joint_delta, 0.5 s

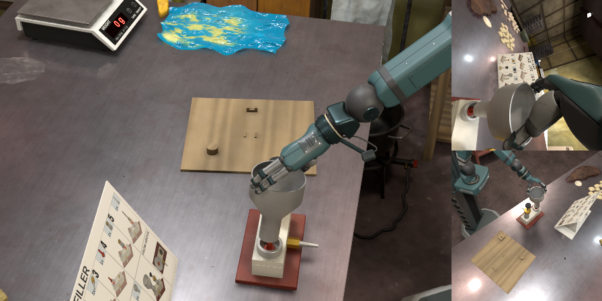R joints 6 9 117 1 -31, 621 -62 269, 30 -34 -89, 93 32 19, 96, tips 15 -14 121, 22 111 121, 5 109 125. Torso joints 604. Base. Camera 1096 990 1334, -24 -72 -65, -94 33 -1

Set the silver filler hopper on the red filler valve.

R498502514475501498t498510502i499492503m500489502 B500500500
